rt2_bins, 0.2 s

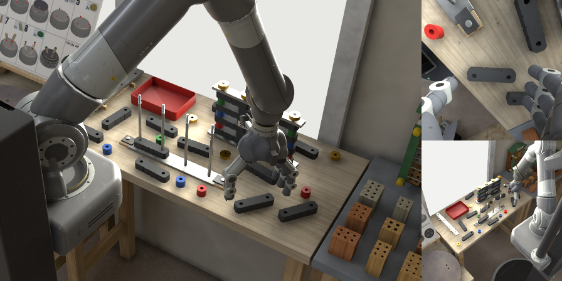R 482 -222 907, 0 0 -100, 82 -57 0, 115, tips 0 -70 176, 30 68 178, 0 68 178, -30 68 178. Base. Camera -554 -716 1975, 66 40 -63, 56 -83 6

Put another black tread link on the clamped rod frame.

0 129 128 115 130 128 130 61 128 128 128 128 128 128 128 128 128 128 128 128 128 128 128
